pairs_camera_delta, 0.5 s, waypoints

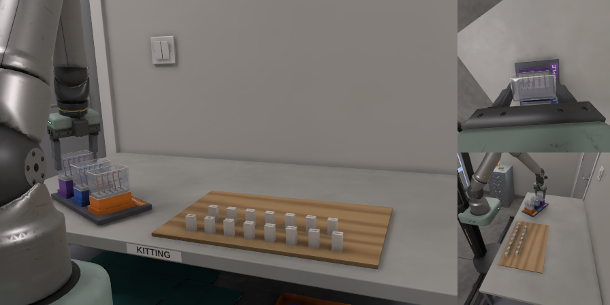R -371 21 1123, -7 93 35, 75 -18 63, 78. Base. Camera 359, -5 -97 -23

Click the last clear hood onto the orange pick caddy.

position x=+1 y=+11 z=+2 rotation rx=+0.0 ry=-0.5 rz=-0.4 grip=-4 | base forward=+0 left=+0 turn_left=+0.0
